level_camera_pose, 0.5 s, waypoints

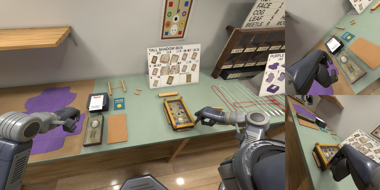R 302 549 309, -32 94 14, -73 -34 59, 0, tips 21 44 81, 17 48 124, 7 44 75, -10 40 66, -22 39 60. L -309 476 251, 0 100 0, 2 0 -100, 9, tips 18 -30 107, 18 -64 108, 7 -44 74, -10 -40 66, -22 -39 59. Base. Camera 619, 0 73 68, 100 0 0
R576637327468594514427466559000t500500500i500500500m500500500r500500500l500500500 L423619313500600500502500400009t500500500i500500500m500500500r500500500l500500500 B500500500

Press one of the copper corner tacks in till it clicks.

R576640327469594513427467560000i500501500
